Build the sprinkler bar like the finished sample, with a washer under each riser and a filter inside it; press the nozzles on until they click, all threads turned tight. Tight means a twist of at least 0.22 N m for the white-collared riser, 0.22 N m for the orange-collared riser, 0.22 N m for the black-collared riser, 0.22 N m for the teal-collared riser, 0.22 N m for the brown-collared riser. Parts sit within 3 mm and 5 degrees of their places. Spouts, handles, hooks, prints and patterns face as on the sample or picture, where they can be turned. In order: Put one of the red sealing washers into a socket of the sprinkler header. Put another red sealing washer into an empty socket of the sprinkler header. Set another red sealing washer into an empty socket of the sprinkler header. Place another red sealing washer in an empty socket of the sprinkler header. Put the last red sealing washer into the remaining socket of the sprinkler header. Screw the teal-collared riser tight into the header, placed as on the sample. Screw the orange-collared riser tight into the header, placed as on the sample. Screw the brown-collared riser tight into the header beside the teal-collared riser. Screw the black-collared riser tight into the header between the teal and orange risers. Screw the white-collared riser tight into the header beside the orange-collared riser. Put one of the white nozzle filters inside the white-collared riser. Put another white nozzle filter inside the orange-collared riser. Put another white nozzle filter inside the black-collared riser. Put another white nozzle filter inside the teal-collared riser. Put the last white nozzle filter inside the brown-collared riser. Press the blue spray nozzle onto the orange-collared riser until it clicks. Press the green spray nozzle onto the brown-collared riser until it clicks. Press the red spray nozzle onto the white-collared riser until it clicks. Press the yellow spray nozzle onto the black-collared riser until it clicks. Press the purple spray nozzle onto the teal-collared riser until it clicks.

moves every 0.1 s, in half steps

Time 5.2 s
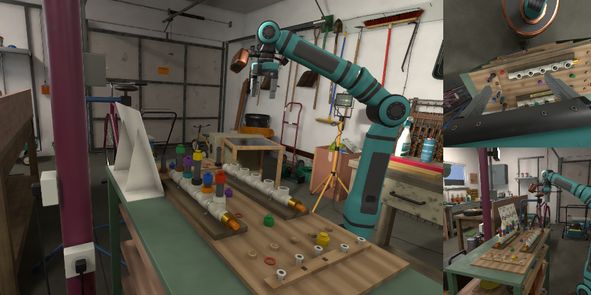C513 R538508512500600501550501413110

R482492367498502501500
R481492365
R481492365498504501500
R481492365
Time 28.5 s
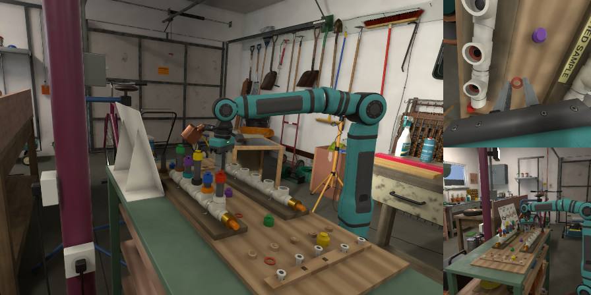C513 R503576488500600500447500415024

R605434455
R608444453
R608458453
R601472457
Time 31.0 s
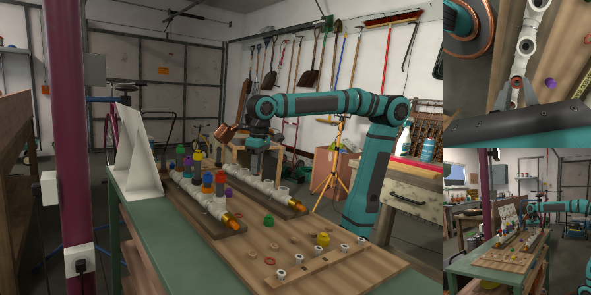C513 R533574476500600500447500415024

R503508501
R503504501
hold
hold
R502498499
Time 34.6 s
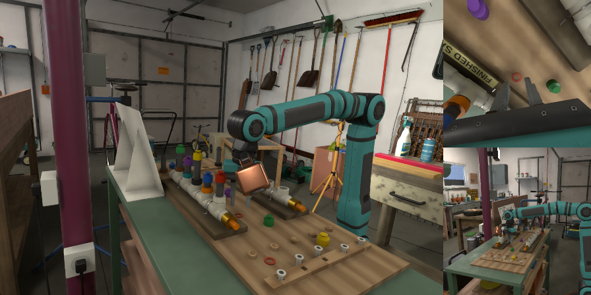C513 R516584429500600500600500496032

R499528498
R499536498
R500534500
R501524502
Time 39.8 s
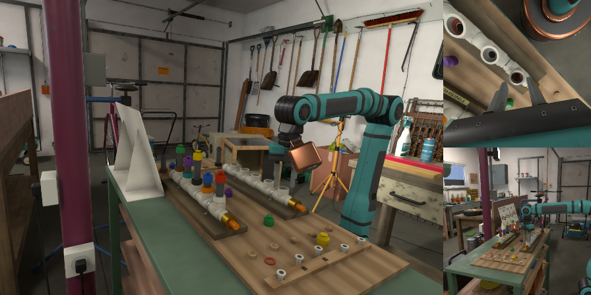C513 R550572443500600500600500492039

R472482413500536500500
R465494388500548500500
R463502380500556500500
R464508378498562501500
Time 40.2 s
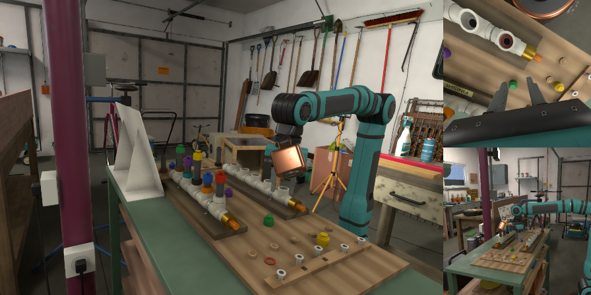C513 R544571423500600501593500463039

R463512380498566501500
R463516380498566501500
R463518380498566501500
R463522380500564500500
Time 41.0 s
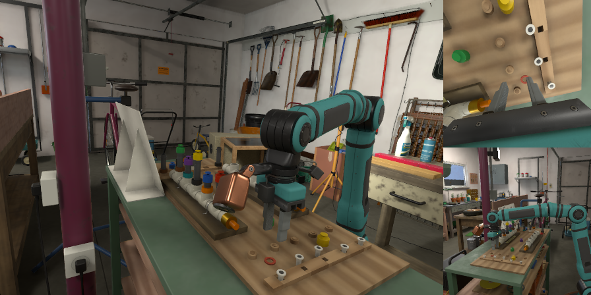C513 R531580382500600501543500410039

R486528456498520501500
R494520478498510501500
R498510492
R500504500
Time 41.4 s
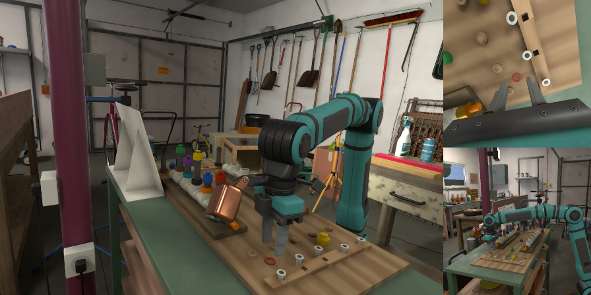C513 R530584377500600500537500407039

hold
hold
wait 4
R500496504
hold
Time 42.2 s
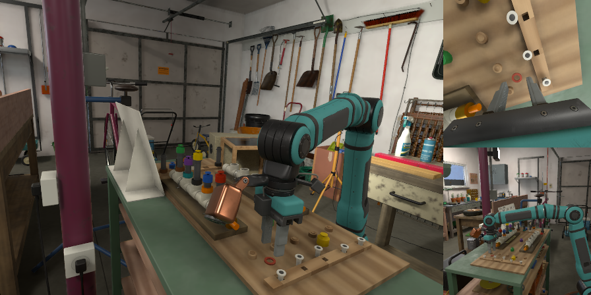C513 R530584378500600500537500407039

hold
R501498502
hold
R501500502
R499512503
R497526504
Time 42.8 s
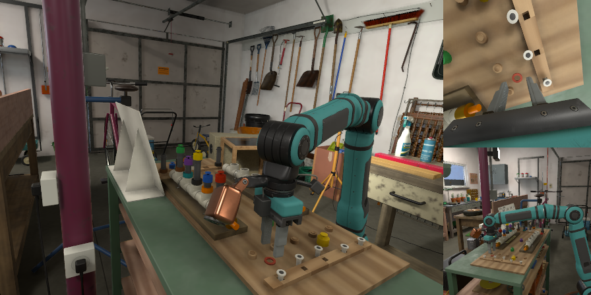C513 R530585378500600500537500407039

R496534502
R497532504
R499524503
R501516502
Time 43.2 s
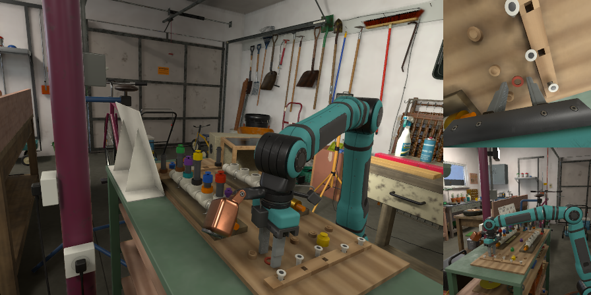C513 R529591378500600500537500407039

hold
hold
hold
R502498504500500500482
hold
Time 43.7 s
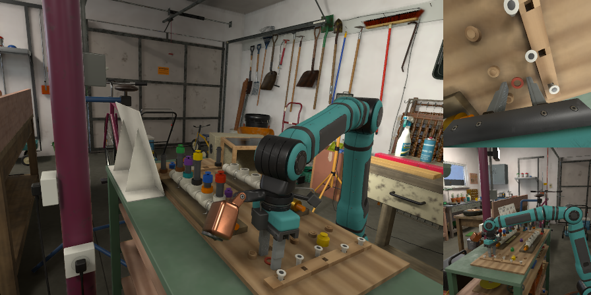C513 R529592378500600500537500407037

hold
R501496502
R499494503
R501478506500500500496
R503460516
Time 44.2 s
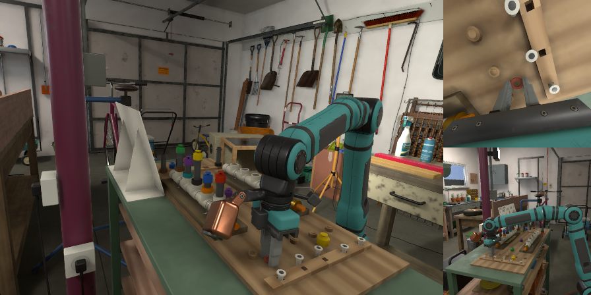C513 R529591378500600500537500407024

R508444545
R513438574
R516440599
R518444609
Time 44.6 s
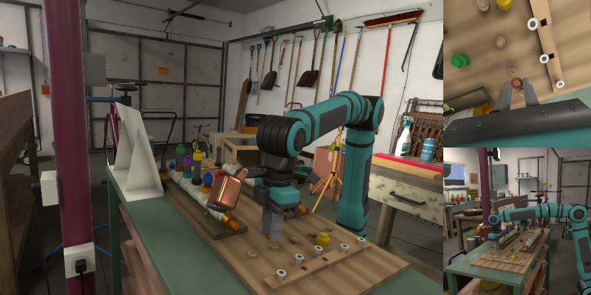C513 R531581389500600500537500407024

R520448612
R521452614
R519454615
R520456617
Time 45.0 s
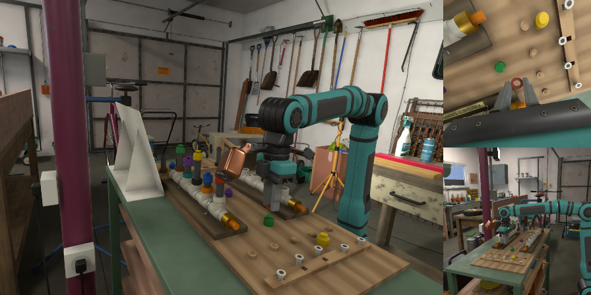C513 R534573409500600499537499407024

R520458617
R521462619
R521464619
R521468619
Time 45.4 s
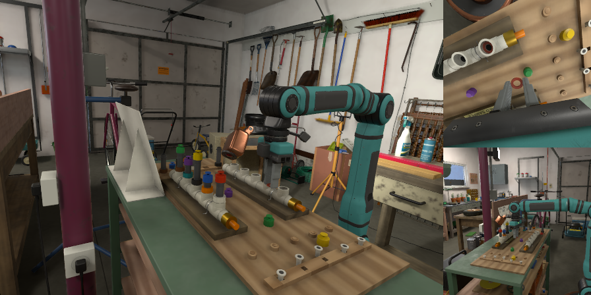C513 R537566430500600499537499407024

R521472619
R521478619
R520490612
R518502600
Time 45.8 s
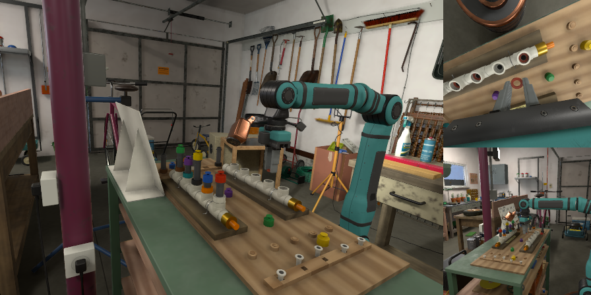C513 R541562451500600499537499407024

R514516573
R510522544
R505520520
R502514508
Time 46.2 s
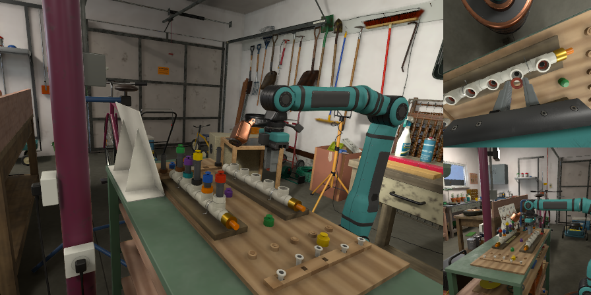C513 R542566461500600500537500407024

R501506502
R502502499
hold
hold
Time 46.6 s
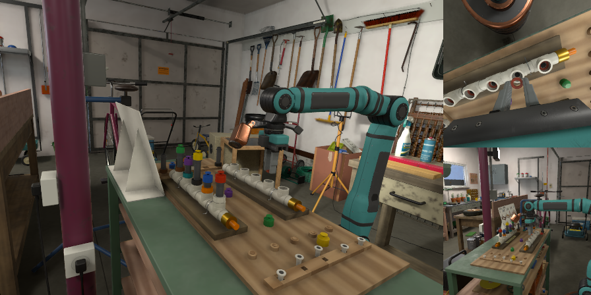C513 R542567461500600500537500407024

hold
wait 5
R502512499
R502526499
R502534499
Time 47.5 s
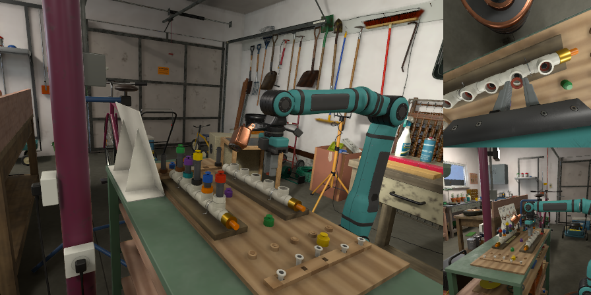C513 R542570460500600500537500407024

R501534502
R501524502
R503518501
R503510501
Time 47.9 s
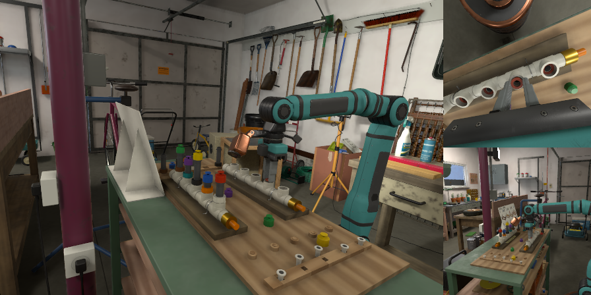C513 R542575461500600500537500407024

hold
hold
hold
R503498501500500500518
hold
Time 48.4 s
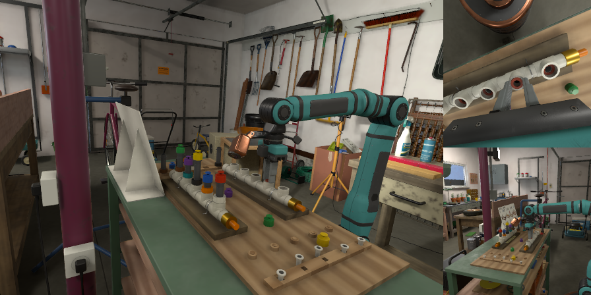C513 R542575461500600500537500407035

hold
hold
R497486504500498500500
R490466507500492500500
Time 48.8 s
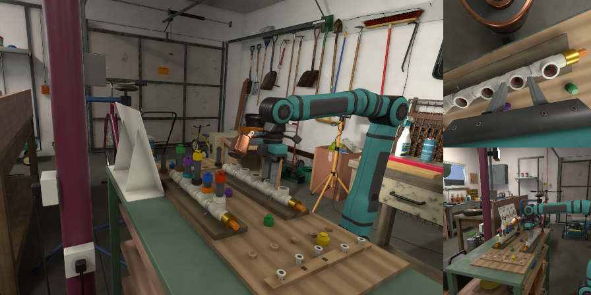C513 R542575461500600500537500407042

R471452523500482500500
R444452542500470500500
R420458560500458500500
R404470569500450500500
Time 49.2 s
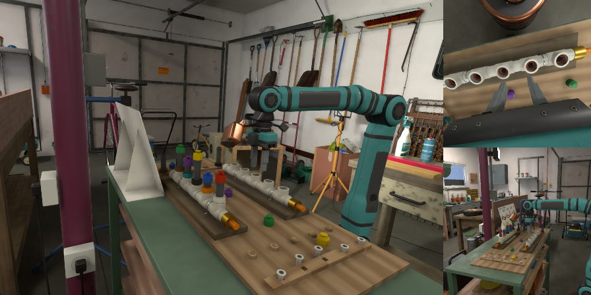C513 R531566468500600500556500417042

R400480574500442500500
R398486575501438502500
R399490576501434502500
R401492576501432502500
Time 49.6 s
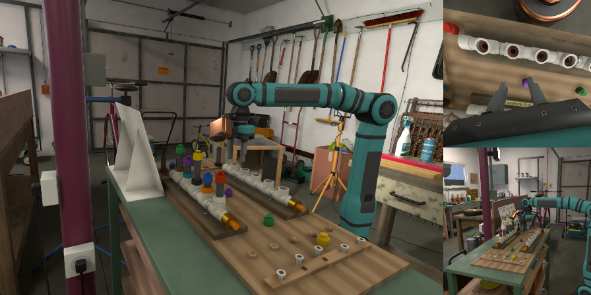C513 R512564481500600500583500444042

R400496574500432500500
R400498574500430500500
R398500575500430500500
R398502575501430502500
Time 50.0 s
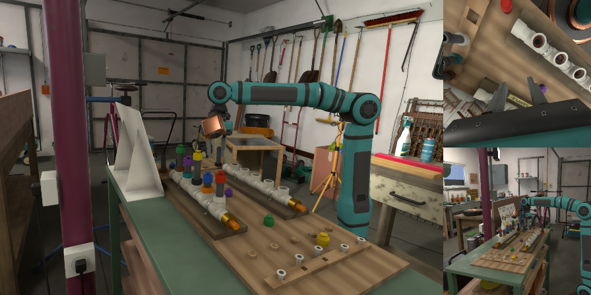C513 R494564495500600499599499485042

R400504574503430501500
R400506574503432501500
R400508574501436502500
R399510572501440502500
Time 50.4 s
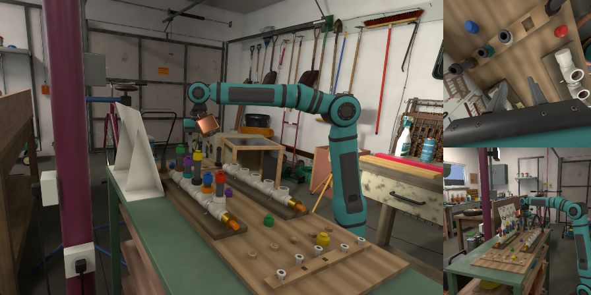C513 R475565508500600499596500526042

R404514569501446502500
R413518563502454499500
R430520553502464499500
R449520537501476502500
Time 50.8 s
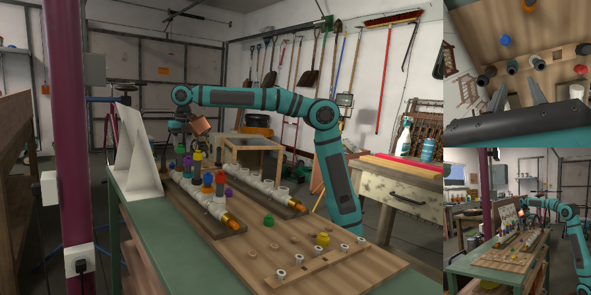C513 R459569519501600500586500552042

R473516522501486502500
R489510510
R497506504
hold
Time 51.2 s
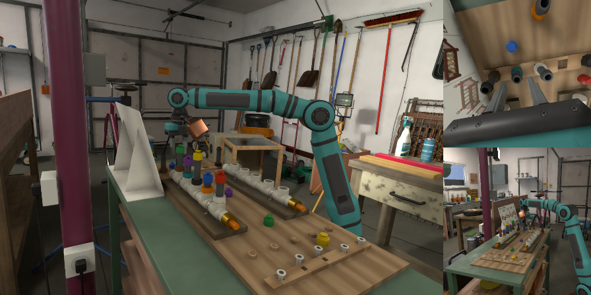C513 R456572521500600500583500555042

hold
R504498498
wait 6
R504496498
hold
hold
hold
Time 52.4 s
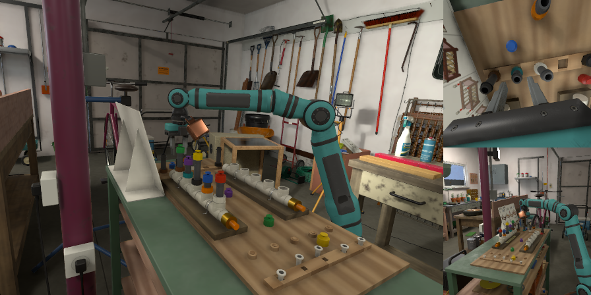C513 R457572520500600500583500555042

R504514498
R503532496
R503542496
R504540498
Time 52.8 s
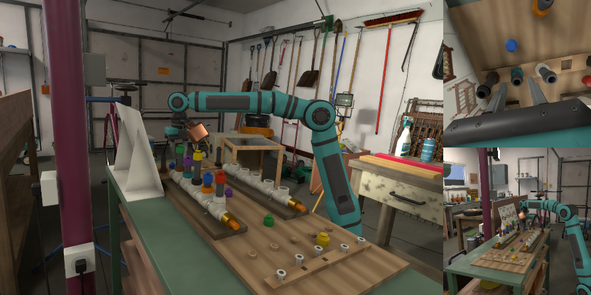C513 R457577520500600500583500555042

R504530498
R504520498
R502508499
hold
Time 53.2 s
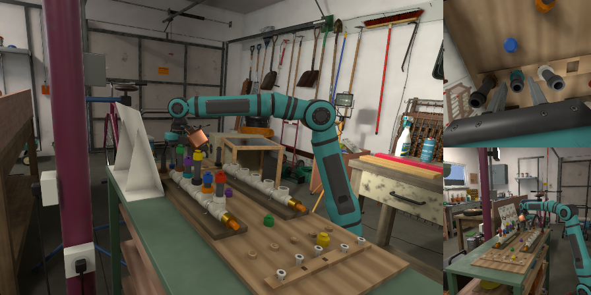C513 R457581520500600500583500555042

hold
hold
R504498498500500500460
R504498498500500500460
R504498498500500500464
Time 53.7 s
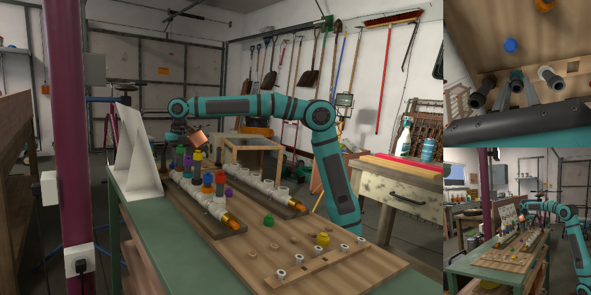C513 R457582520500600500583500555026

hold
R503482501
R503458501
R514434496500496500500
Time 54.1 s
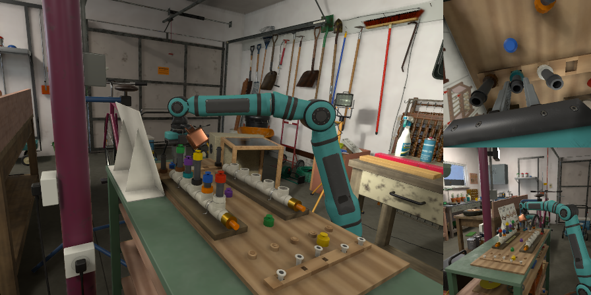C513 R457579520500600500583500555026

R535418486500488500500
R562418473500478500500
R586426462500470500500
R601440457500462500500
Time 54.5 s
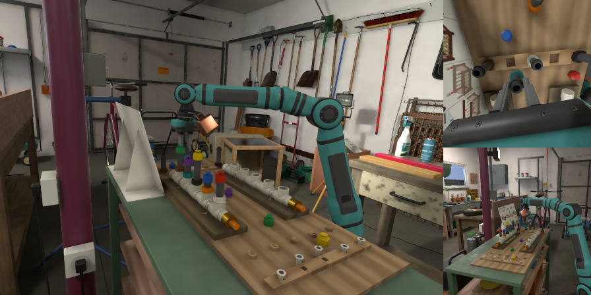C513 R466566516500600500577500564026

R610452452500460500500
R612460452500456500500
R614466451500456500500
R616470450500454500500
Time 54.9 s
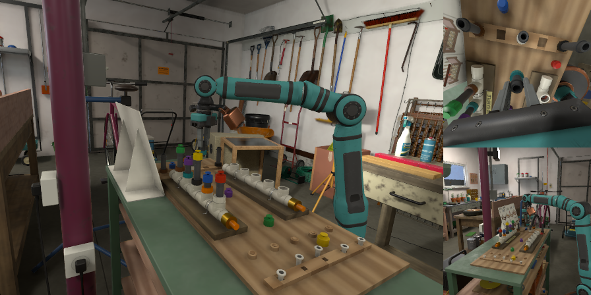C513 R485558508500600500557500582026

R617472449500456500500
R617476449499456498500
R617480449499458498500
R614488451499462498500
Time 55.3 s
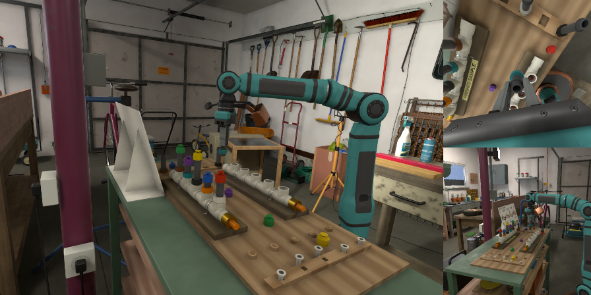C513 R506554499500600500532500595026

R608494453500468500500
R590502462500476500500
R564510472500484500500
R539514484499490498500
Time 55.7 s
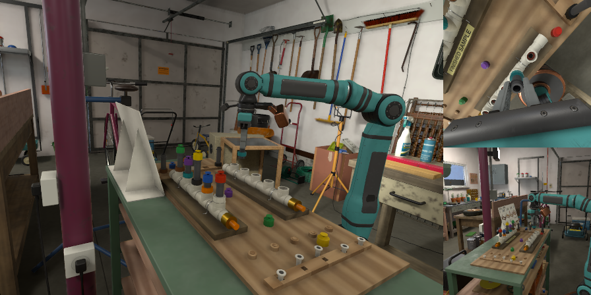C513 R522555492499600500516500599026

R519512493
R508508498
hold
hold
